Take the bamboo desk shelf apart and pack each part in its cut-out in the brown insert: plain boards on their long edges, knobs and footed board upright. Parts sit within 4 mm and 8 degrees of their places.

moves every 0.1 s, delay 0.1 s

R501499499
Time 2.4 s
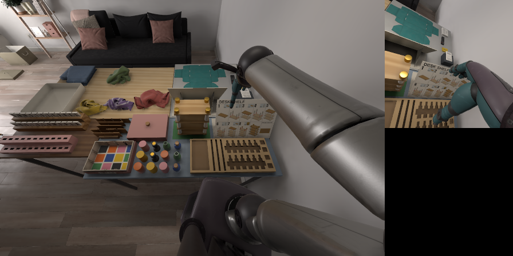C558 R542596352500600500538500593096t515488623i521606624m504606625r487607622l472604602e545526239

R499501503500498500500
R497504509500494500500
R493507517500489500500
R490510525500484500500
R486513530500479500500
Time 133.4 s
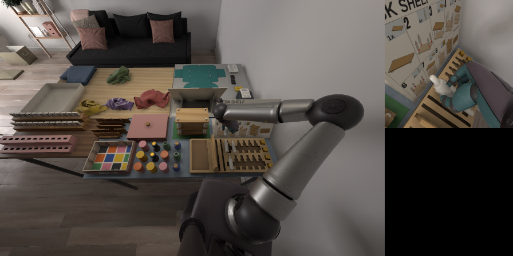C558 R557673355486599503598514513010t515528624i515562625m507545563r490543556l478541551e595569303

R550544477480503497500
R548546478481503497500
R544547480482502497500
R538546482485502497500
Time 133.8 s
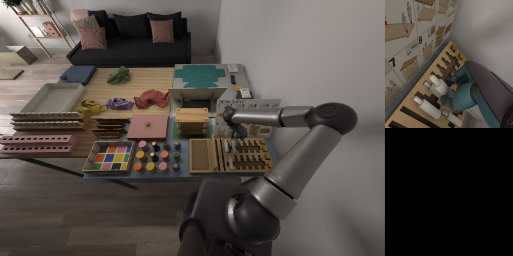C558 R573687347489598481599513506010t515528624i515562625m507545563r490543556l478541551e601578304

R528541486489501498500
R518533491493501499500
R509521495
R504511497
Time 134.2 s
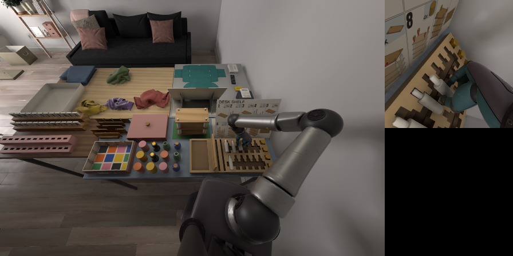C558 R583701342491594468599511503010t515528624i515562625m507545563r490543556l478541551e603587307

hold
hold
hold
hold
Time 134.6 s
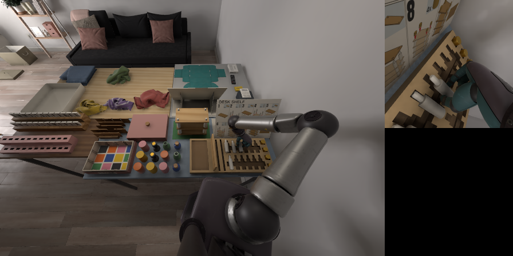C558 R585704342491594466599511503010t515528624i515562625m507545563r490543556l478541551e603590308

hold
hold
R499499500
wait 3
R500500499
R501501498
R502502498500501499500
R502504498
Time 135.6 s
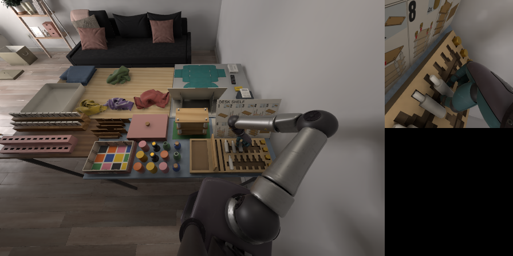C558 R584704342491594466599511503010t515528624i515562625m507545563r490543556l478541551e603590308

R501505498
R500505497
R500504497
R500505497499500500500
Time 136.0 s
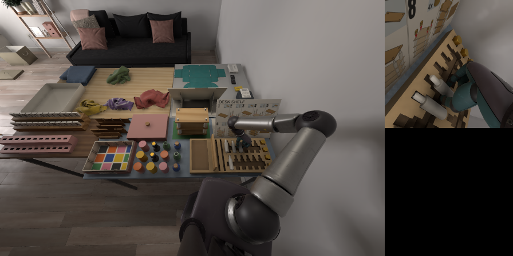C558 R585705341491594466599510502010t515528624i515562625m507545563r490543556l478541551e603591309

R500506499497500500500
R500507500495500500500
R500507501495500500500
R500507500495500500500
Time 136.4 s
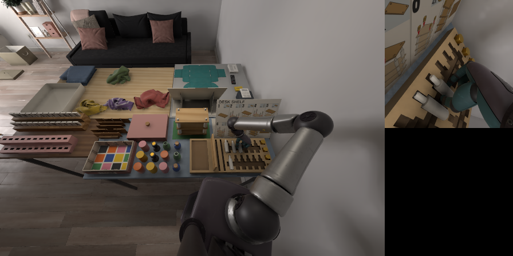C558 R585707341491593464599510501010t515528624i515562625m507545563r490543556l478541551e603593310

hold
hold
hold
hold
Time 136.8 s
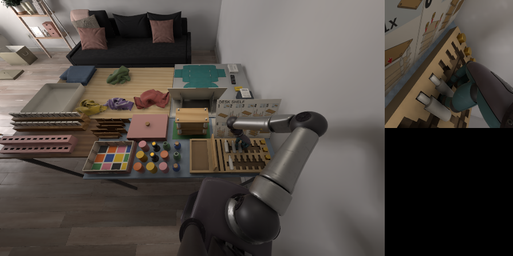C558 R585709341491591460599510501010t515528624i515562625m507545563r490543556l478541551e602595311

Rt500510498i501491498
Rt500502500i500498500
Rt500498500i500501500
Rt500496500i500503500
Ri500503499
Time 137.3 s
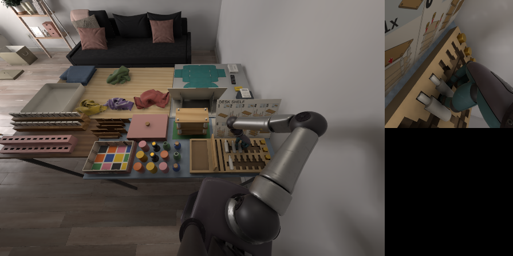C558 R585709341491591460599510501012t515527625i515563626m507545563r490543556l478541551e602595311

hold
Rt500501500i500503500m500500502r500499502l500499501
Rm500499503
R500496500
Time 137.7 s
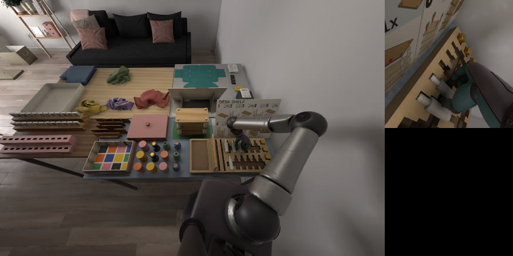C558 R585709341491591460599510501016t515524624i515566625m507545563r490543556l478541551e602595312

R500486503m500499505r500500503l500500503
R497476506502502501500m500500505r500499504l500499503e504486492
R491467510506506504500r500499503l501499506
R483464512510511507500m499501504r500497504
